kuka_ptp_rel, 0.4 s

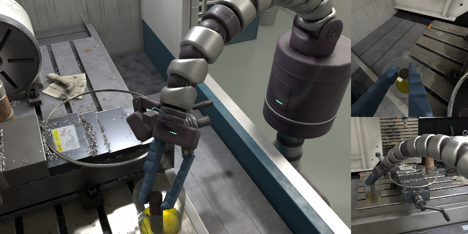R joints -3 22 -13 10 38 11 142, 811 396 132, 51 48 -71, 69 -73 0, 38. Torso joints 239. Camera 952 873 784, -31 -70 -64, -92 39 1

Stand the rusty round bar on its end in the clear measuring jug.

PTP_REL {A1 -0.44, A2 -0.16, A3 0.53, A4 -0.21, A5 -1.01, A6 0.46, A7 0.73}
